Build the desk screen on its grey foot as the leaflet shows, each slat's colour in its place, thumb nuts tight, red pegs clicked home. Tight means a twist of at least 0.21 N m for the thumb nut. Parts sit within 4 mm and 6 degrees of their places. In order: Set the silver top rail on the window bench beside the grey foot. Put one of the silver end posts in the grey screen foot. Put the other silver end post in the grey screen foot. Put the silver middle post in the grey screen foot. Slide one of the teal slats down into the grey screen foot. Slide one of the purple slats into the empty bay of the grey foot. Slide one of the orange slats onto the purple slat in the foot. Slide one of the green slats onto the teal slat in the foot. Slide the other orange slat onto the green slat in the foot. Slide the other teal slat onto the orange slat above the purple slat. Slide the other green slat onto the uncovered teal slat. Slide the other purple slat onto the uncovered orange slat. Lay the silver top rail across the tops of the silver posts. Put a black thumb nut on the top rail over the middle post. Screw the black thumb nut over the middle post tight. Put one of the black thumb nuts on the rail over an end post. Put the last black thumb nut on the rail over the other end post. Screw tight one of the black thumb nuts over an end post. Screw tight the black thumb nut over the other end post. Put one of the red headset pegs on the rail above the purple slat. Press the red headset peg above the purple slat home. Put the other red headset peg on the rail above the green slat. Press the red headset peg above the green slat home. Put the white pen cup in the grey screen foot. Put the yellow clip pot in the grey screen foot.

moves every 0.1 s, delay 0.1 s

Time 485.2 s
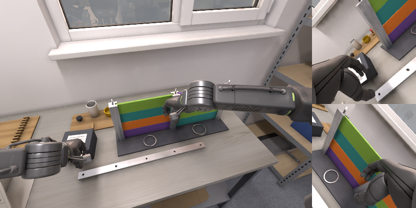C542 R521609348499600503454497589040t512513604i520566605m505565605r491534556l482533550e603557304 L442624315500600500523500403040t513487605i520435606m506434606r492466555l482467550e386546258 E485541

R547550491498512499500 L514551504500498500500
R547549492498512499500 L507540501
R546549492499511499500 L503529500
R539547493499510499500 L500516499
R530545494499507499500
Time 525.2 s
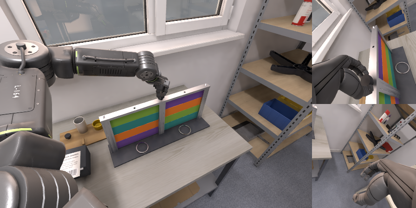C542 R636570273500600499549501587040t513512605i520566605m505565605r492534555l482533550e623548180 L510602378499600499441498419022t514478604i520443605m505443605r492466552l483467547e429544329 E534541

L498499500500567498500r500500498l500500498
L499499500500567498500
L499499500500568498500t498485495r500499498l500499498
L500499500499565498500e547508519
L500499500499547498500
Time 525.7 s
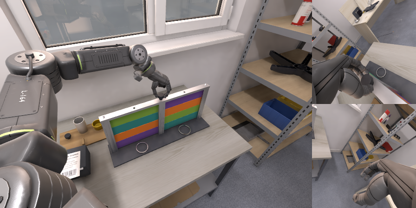C542 R636570273500600499549501587040t513512605i520566605m505565605r492534555l482533550e623548181 L509602378498600500400498502022t514477604i521443605m505443605r492466549l482466545e432550332 E534541

L500499499r500499498l500499499
L499499499500509499500
hold
hold
hold
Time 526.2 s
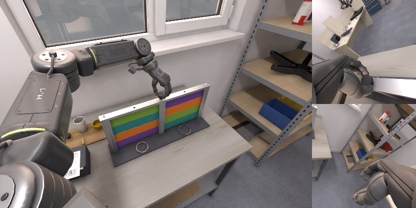C542 R636570273500600499549501587040t513512605i520566605m505565605r492534555l482533550e623548181 L510602378501600500409500542022t514478604i521444605m505443606r492465547l482465543e441550335 E534541

L499499500499492500500t499492498i499505499m500505498
L499499500499481501500t500499500i500500501m500501500
L499499500500464501500t500501500i500499500m500499500
L499500500500449501500t500502500i500499500m500499500e467489486
L499500499500438500500t500502500i500498499m500498500
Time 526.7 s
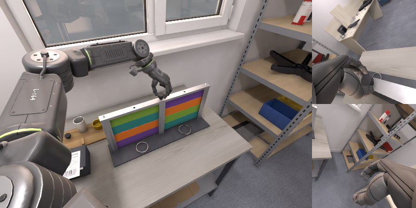C542 R636570273500600499549501587040t513512605i520566605m505565605r492534555l482533550e623548181 L510602378499600500402499519025t513479604i521442606m505442606r492464547l482465543e437550334 E534541

L500499498500434499500t500503500i500498500m500497500
L500499497500434498500i499498500e483489490
L501498498501436498500i499499500
L501498499501436498500m500499500r500500501l500500501
L502498500502435499500
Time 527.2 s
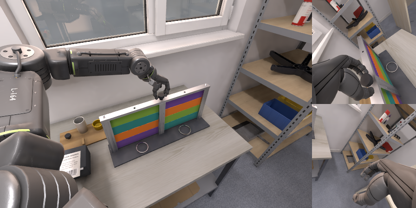C542 R636570273500600499549501587040t513512605i520566605m505565605r492534555l482533550e623548181 L510603378499600499426498433031t513482604i520439606m505439606r492464547l482465543e427545329 E534541

L501498501502433499500r500500503l500502502
L501499501502433500500m500500499r500501502l501503503e544484515
L500499500501433500500t499501500r500501505l501502504e555480515
L500499499500435501500e562471511
L499498499501452501500l500500502e551474506
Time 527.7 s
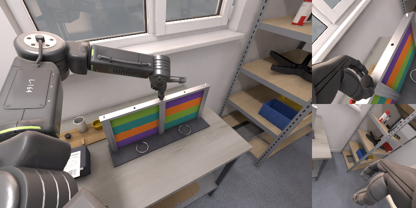C542 R636570273500600499549501587040t513512605i520566605m505565605r492534555l482533550e623548181 L510603378501600499511499401032t513483604i520439605m505438605r492466551l482467547e439540333 E534541

L499498499501472501500r500500502l500500502
hold
Lr500500502
Ll500500501
hold
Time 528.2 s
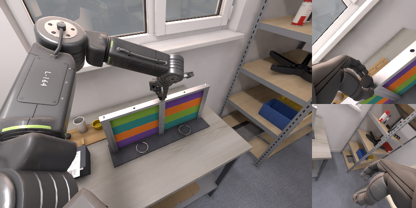C542 R636570273500600499549501587040t513512605i520566605m505565605r492534555l482533550e623548180 L510602378500600500544500410032t513483604i520439605m505438605r492466555l482467549e451533334 E534541

L500499500500501500500t500496500i500506500m500505500
L500499499500503500500r500501500
L499499499500506500500t500496500
L498500499500510500500t500501500i500501500m500501500
L498500499500520500500t500495499i499504499m500503499
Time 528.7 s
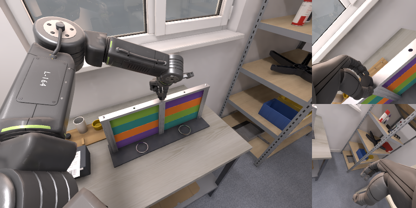C542 R636571273500600499549501587040t513512605i520566605m505565605r492534555l482533550e623548180 L510602378500600500540500408025t513480604i520443606m505442605r492466555l482467550e450533334 E534541

L499500499500538500500t501488497i499507498m500506498r500500498l501500498
L499500499500554500500t501482495i499509497m500508497e453522492
L499499499500563500500r500500497
L498499499500566500500i499509498l501500498e452531488
L498499499500567499500m500508498r500500498
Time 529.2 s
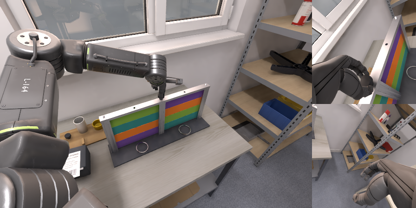C542 R636570273500600499549501587040t513512605i520566605m505565605r492534555l482533550e623548180 L510602378499600499478499402022t513479604i521444605m505443605r492467553l483467548e437538332 E534541

L498499500500567499500r500500498l500500498
L499499500500567499500i498510497r500500498l500500498
L499499500501567499500
L499499500500567498500r500500498l500500498
L499499500500567498500
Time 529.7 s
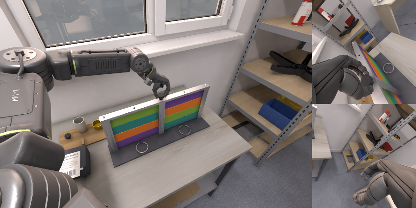C542 R636570273500600499549501587040t513512605i520566605m505565605r492534555l482533550e623548181 L510602378498600500407498463022t514478604i521444605m505443605r492467550l483467545e427547329 E534541

L499500500499568498500e542511519
L500499500499558498500t498485496r500499499l500499499
L500499499499538498500
L500499499499518499500
hold
